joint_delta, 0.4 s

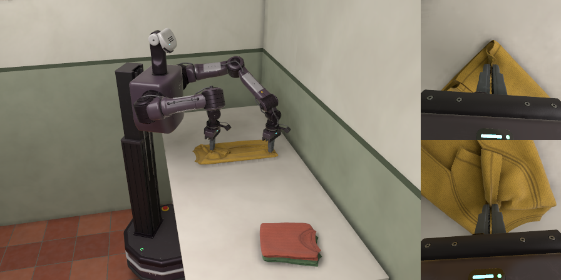R joints 103 -7 -110 108 -66 8 31, 284 82 41, -5 -2 -100, -12 -99 2, 3. L joints 101 17 -127 69 -62 21 -61, 590 153 28, 0 0 -100, -42 -91 0, 3. Torso joints 681. Base. Camera 764 -1615 1087, -24 84 -49, 96 26 -2

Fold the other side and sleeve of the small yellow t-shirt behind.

R499493503496498501504502 L502507499507501498499503 B500500500
